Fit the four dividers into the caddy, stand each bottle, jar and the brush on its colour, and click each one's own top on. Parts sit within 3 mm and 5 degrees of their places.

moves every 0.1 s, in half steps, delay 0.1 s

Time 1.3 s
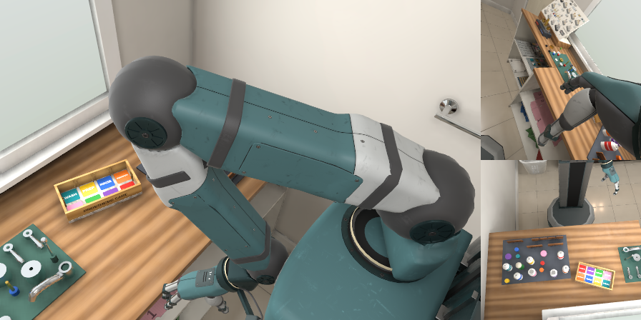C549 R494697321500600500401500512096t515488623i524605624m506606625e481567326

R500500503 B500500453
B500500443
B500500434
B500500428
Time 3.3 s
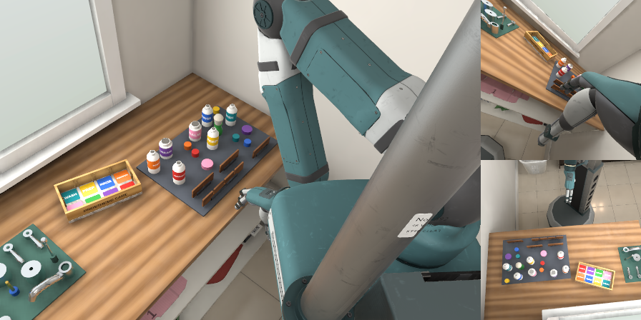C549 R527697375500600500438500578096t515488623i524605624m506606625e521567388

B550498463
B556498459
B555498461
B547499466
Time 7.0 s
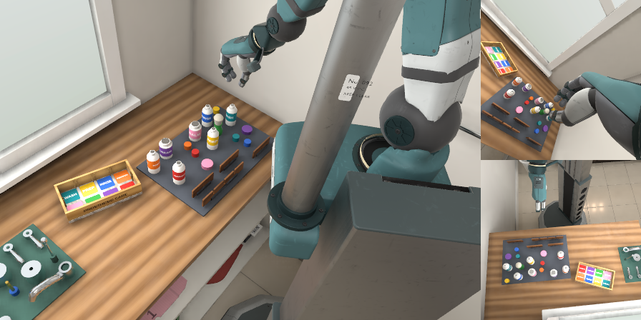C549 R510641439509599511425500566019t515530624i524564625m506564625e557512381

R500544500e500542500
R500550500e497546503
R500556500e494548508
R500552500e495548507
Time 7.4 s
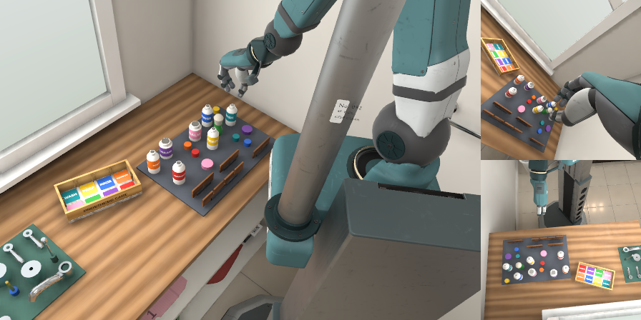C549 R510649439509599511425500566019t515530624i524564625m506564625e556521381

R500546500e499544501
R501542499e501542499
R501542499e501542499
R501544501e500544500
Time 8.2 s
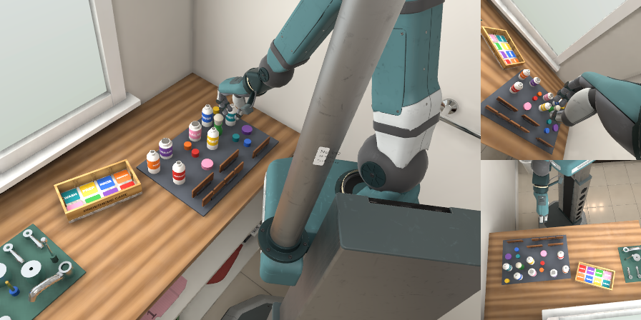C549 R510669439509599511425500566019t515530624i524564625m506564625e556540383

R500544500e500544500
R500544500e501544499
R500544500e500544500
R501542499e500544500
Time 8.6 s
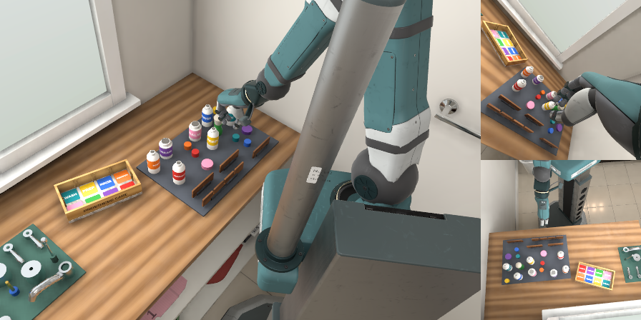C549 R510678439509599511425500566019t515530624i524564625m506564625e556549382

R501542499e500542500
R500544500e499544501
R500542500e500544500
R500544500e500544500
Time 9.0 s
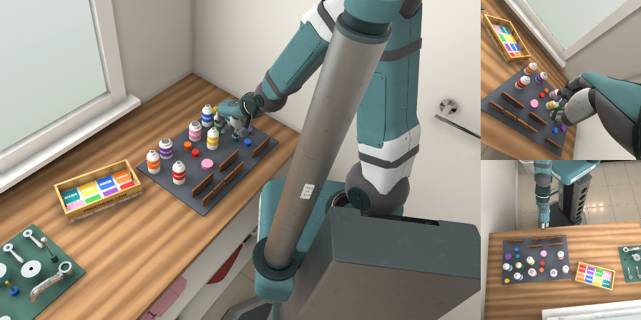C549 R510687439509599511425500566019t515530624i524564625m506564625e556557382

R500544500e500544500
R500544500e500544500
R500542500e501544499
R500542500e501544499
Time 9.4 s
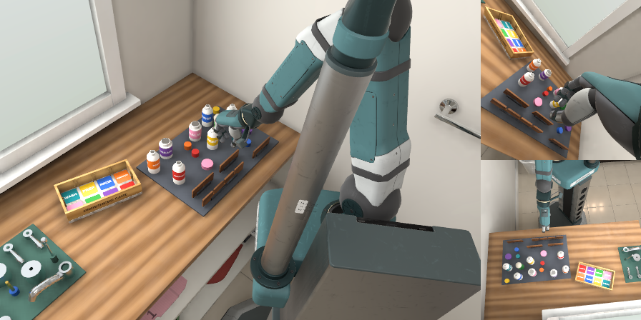C549 R510696439509599511425500566019t515530624i524564625m506564625e556567382

R500542500e501544499
R500544500e500544500
R500544500e500544500
R500544500e500544500
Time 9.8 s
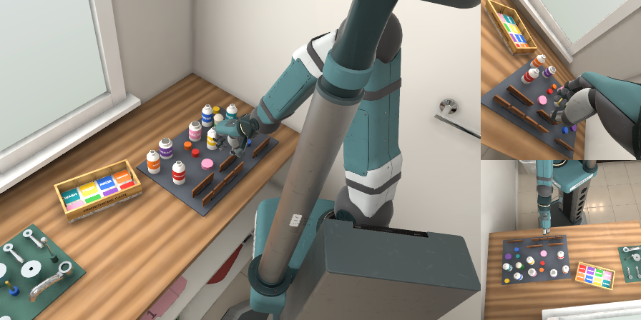C549 R510705439509599511425500566019t515530624i524564625m506564625e556576382

R500542500e501544499
R501540499e503542497
R503534500e506538492
R501524501e506532492
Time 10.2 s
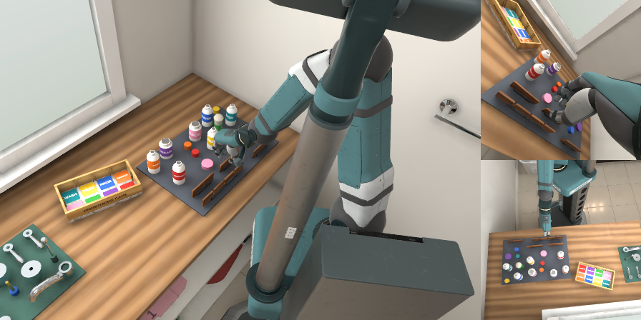C549 R510713439509599511425500566019t515530624i524564625m506564625e556585382

R500516500e503520494
hold
hold
hold
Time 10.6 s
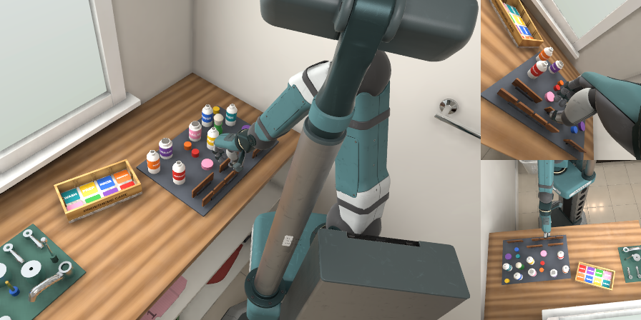C549 R510717439509599511425500566019t515530624i524564625m506564625e557589381

hold
R500528500
R499556501500498500500
R500574503
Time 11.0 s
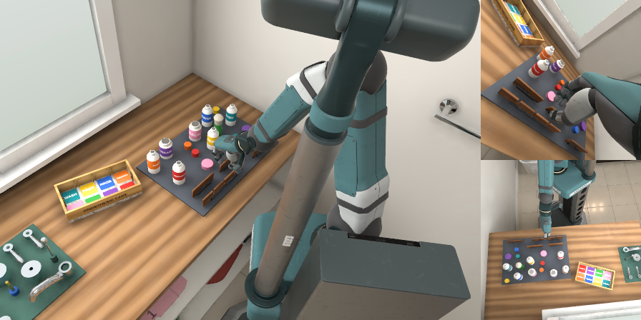C549 R510720438509599511425500566019t515530624i524564625m506564625e556590382

R500572503
R500554500500500500500
R500534500
R500516500
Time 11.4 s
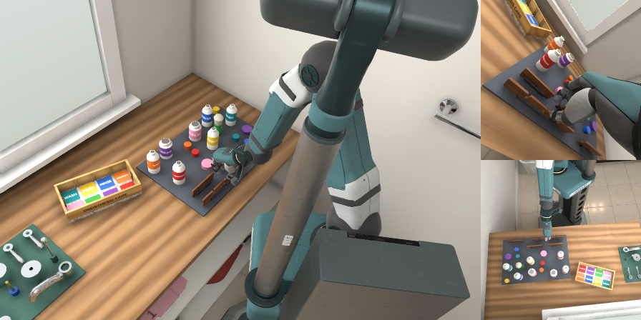C549 R510733439510599511425500566019t515530624i524564625m506564625e547597393

hold
R500502500
hold
hold
hold
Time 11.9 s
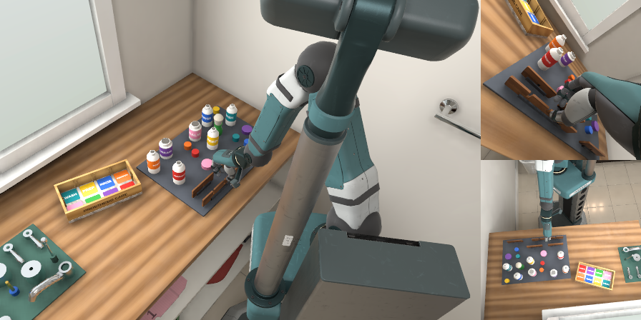C549 R510735439510599511425500566019t515530624i524564625m506564625e546599395

R501516499
R500530500t500505500i500497501m500495500
R500538500
R500534500t500505500i500496500m500495500
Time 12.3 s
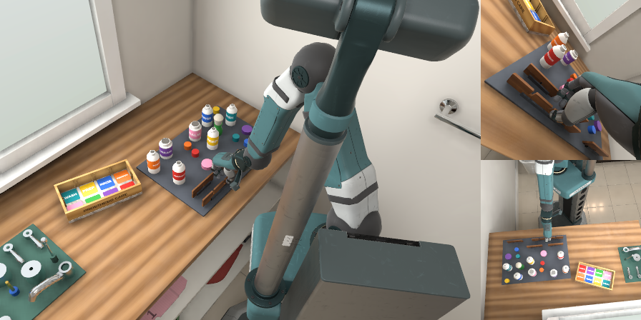C549 R510739439510599511425500566015t515532624i524563626m506562625e544601397

R500522500t500505500i500494500m500495500
Rt500504500i500494500m500495500
Rt500504500i500494500m500495500
Rt500505500i500493500m500495500
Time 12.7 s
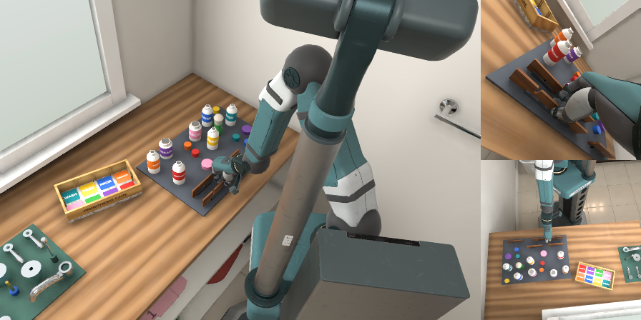C549 R510742439510599511425500566004t515537625i524557626m506556626e541604401

Rt500503499i500498499m500499499
Rt500504498m500499498
Rm500499498
hold
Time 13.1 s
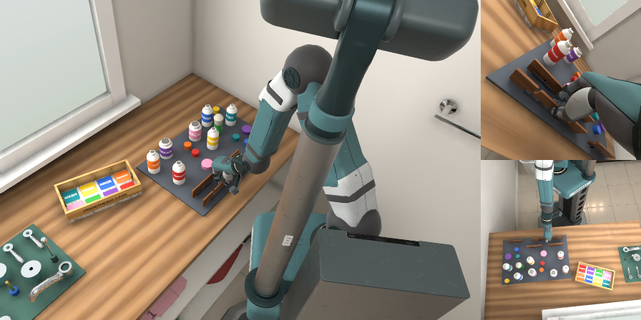C549 R510742439510599511425500566002t515538624i524554625m506555625e542604401

hold
R501486501
R501472501
R501458499
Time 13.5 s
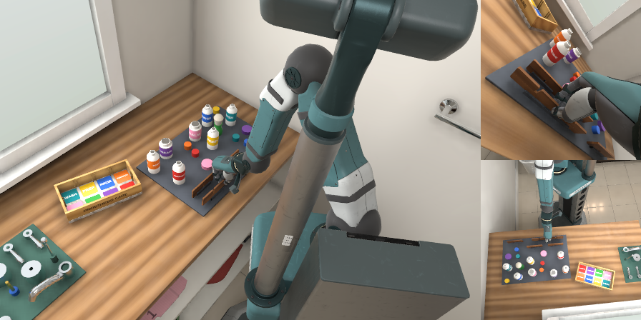C549 R510741439510599511425500566002t515538624i524555625m506555625e542604400

R501450499
R500438500
R500426500
R500420500
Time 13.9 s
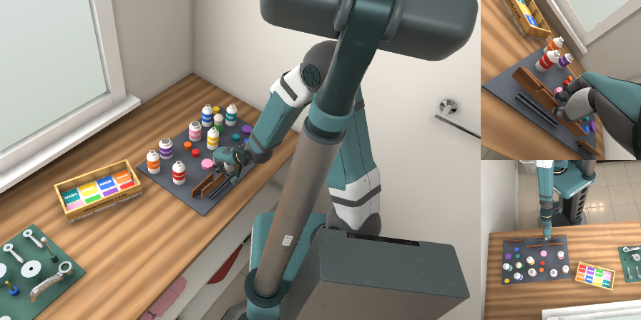C549 R510730439510599511425500566002t515538624i524555625m506555625e548596393

R500420500
R500432500
R500446500
R500468500
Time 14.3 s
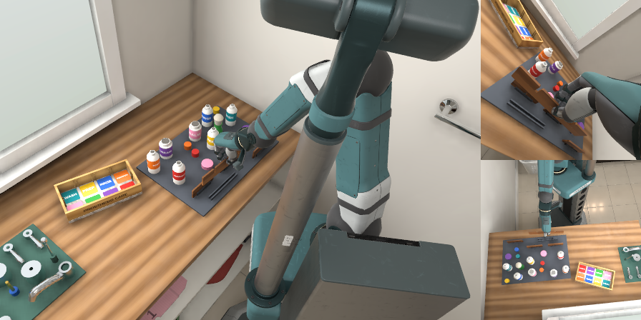C549 R510714439510599511425500566002t515538624i524555625m506555625e558589380

hold
hold
Rt501502499i499498499
hold
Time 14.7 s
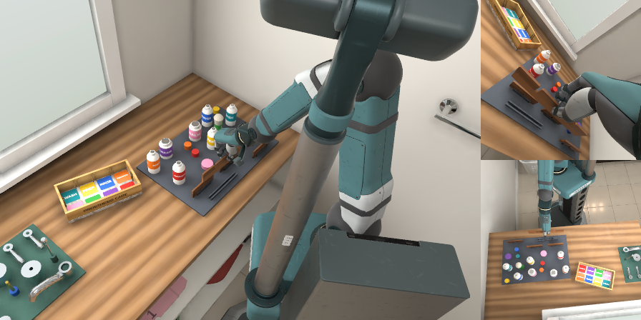C549 R510712439510599511425500566002t515538624i524555625m506555625e560587377

B492500500
B478500500
B462500501
B450500503
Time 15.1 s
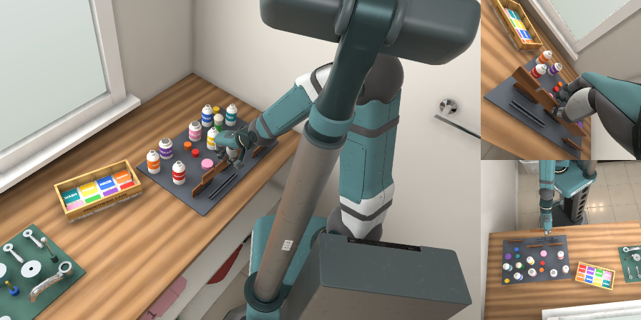C549 R510712434510599511425500566002t515538624i524555625m506555625e560587374

B442500503
B439500502
B440500502
B446499501
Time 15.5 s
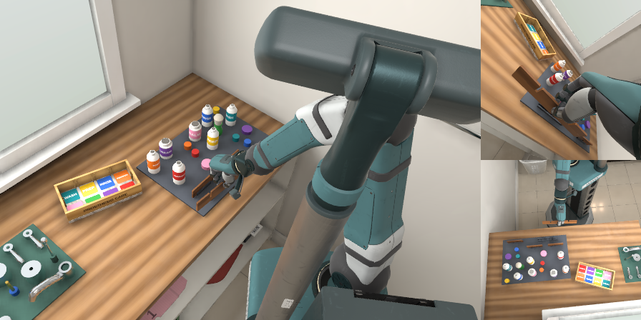C549 R507712410510599511425500566002t515538624i524555625m506555625e558587351

B457499501
B471500499
B487500498
hold
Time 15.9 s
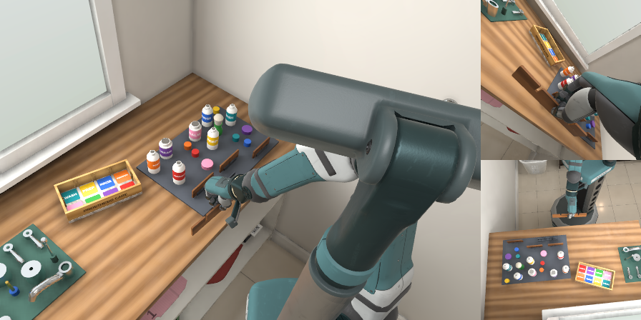C549 R505712394510599512425500566002t515538624i524555625m506555625e556587333

hold
hold
hold
hold
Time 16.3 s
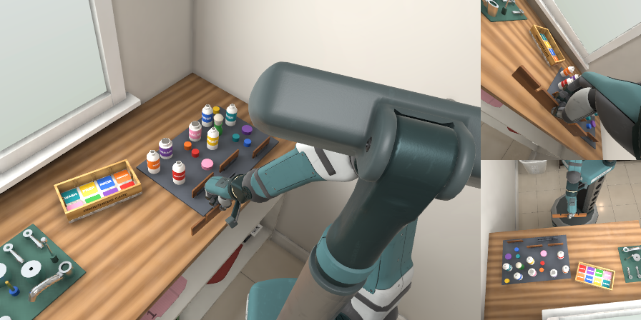C549 R505712394510599511425500566002t515538624i524555625m506555625e556587332

hold
R474502513497502503500
R445504526495504507500
R415506544493508510500
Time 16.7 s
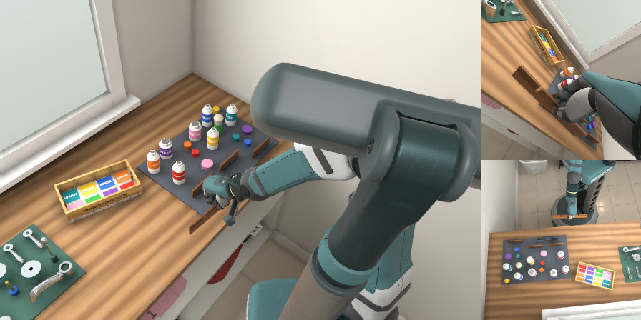C549 R502712396509599510425500566002t515538624i524555625m506555625e555588333

R398508551491510514500
R389508554491512514500
R386508554490512515500
R383506554490514515500
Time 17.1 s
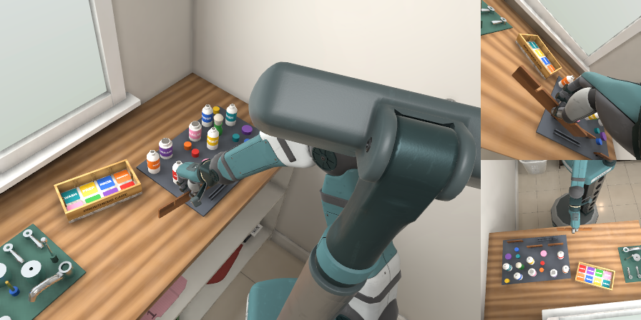C549 R482714406501600503430498572002t515538624i524555625m506555625e544594342

R383506554490514515500
R385508555490514515500
R388508555490516515500
R386508554490516515500
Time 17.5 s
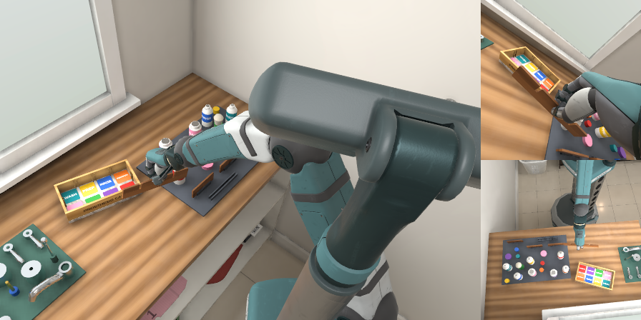C549 R458715417491600495438498579002t515538624i524555625m506555625e532604351

R385508555490516515500
R389510554491516514500
R398512551491516514500i500499500m500498499
R418516541492512512500
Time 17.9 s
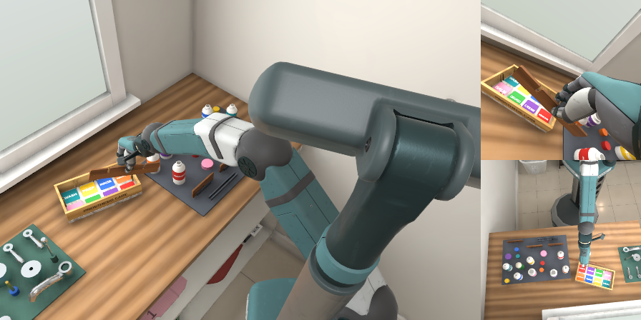C549 R434717428482598489447500585002t515538624i524555625m506555625e520620359

R438522530495510510500
R457538510497504506500
R466552493500498503500
R475554485501496501500
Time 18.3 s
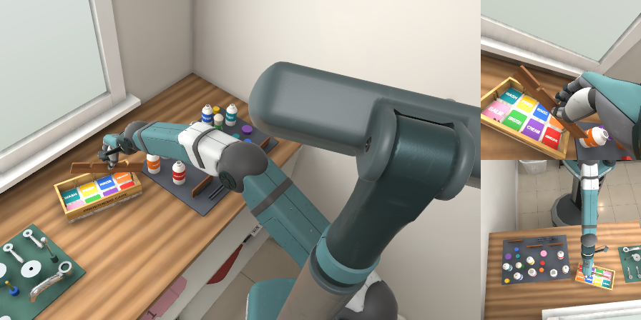C549 R422724432477596486452501588002t516538624i524555625m506555625e513635363

R481544488501496501500
R485524490
R485508490501498501500
R482494487500496500500
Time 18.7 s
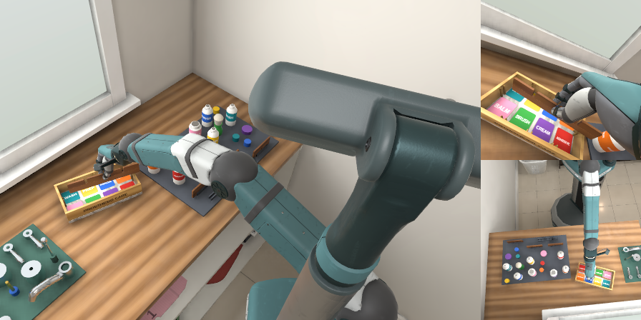C549 R418731430476596486449500586002t516538624i524555625m506554625e509643363

R481488488500496500500
R481486488
R483490491500498500500
R490494493500498500500
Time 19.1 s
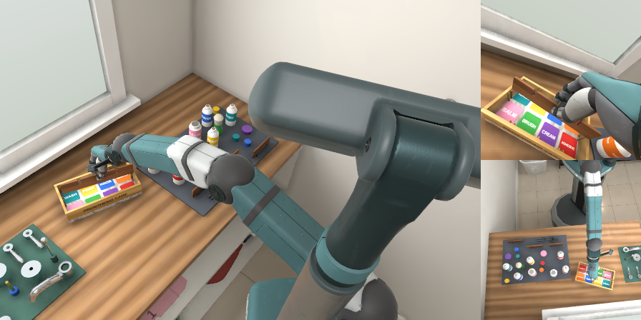C549 R414729428476596486448500585002t516538624i524555625m506554625e508643362

hold
hold
R500498500
hold
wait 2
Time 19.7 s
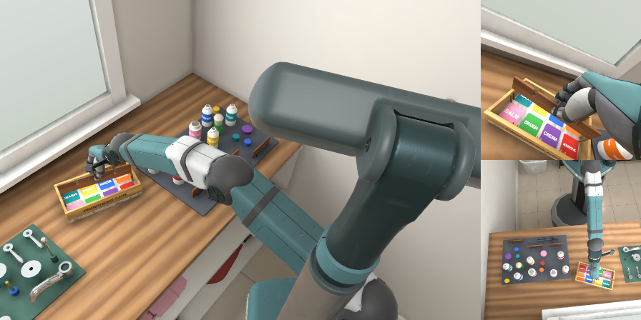C549 R413729427477596486447500585002t516538624i524555625m506554625e507644362

R497502503496498493500
R493506507492496486500
R491508508491494481500t499503500m500499500
R494508508492494483500
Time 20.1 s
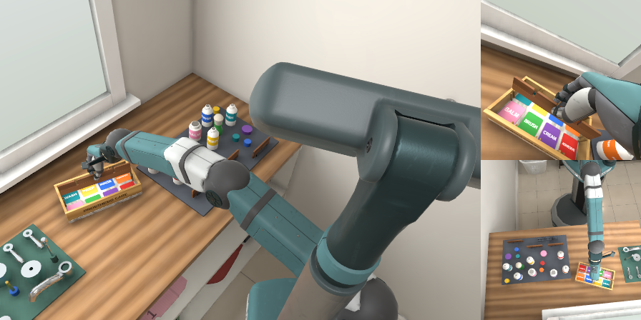C549 R412730428483597482446506584002t516538624i524555625m506554625e506648363

R498512504
R500516500
R500512497
R497506497
